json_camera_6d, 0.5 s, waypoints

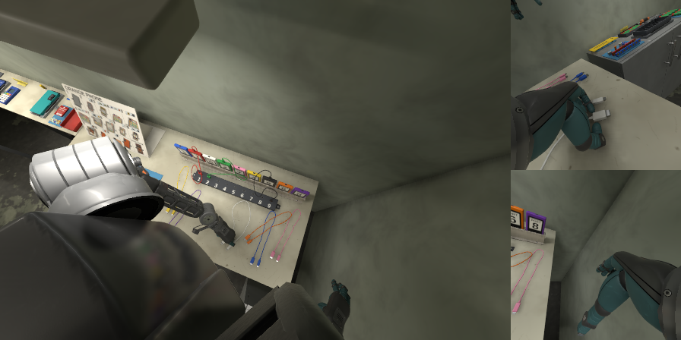R 231 426 612, -1 32 95, 80 -56 20, 96, tips 15 -12 123, 21 106 124, 4 106 125, -13 107 122. L -149 349 913, -10 49 87, -81 -54 21, 12, tips 17 -28 106, 17 -68 108, 6 -43 74, -10 -40 66. Base. Camera 972, 0 -31 -95
{"right": {"position": [0.231, 0.426, 0.612], "rotation": [-0.595, -0.762, 0.255, 0.804, -0.561, 0.199], "gripper": 0.096, "thumb": [0.015, -0.012, 0.123], "index": [0.021, 0.106, 0.124], "middle": [0.004, 0.106, 0.125], "ring": [-0.013, 0.107, 0.122]}, "left": {"position": [-0.149, 0.349, 0.913], "rotation": [-0.572, 0.687, -0.449, -0.815, -0.540, 0.210], "gripper": 0.012, "thumb": [0.017, -0.028, 0.106], "index": [0.017, -0.068, 0.108], "middle": [0.006, -0.043, 0.074], "ring": [-0.010, -0.040, 0.066]}, "base": [0.000, 0.000, 0.000]}

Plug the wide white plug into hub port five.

{"right": {"position": [0.231, 0.427, 0.612], "rotation": [-0.595, -0.762, 0.255, 0.804, -0.561, 0.199], "gripper": 0.096, "thumb": [0.015, -0.012, 0.123], "index": [0.021, 0.106, 0.124], "middle": [0.004, 0.106, 0.125], "ring": [-0.013, 0.107, 0.122]}, "left": {"position": [-0.151, 0.350, 0.914], "rotation": [-0.574, 0.685, -0.448, -0.813, -0.543, 0.212], "gripper": 0.003, "thumb": [0.017, -0.033, 0.106], "index": [0.018, -0.058, 0.108], "middle": [0.006, -0.043, 0.074], "ring": [-0.010, -0.040, 0.066]}, "base": [0.000, 0.000, 0.000]}
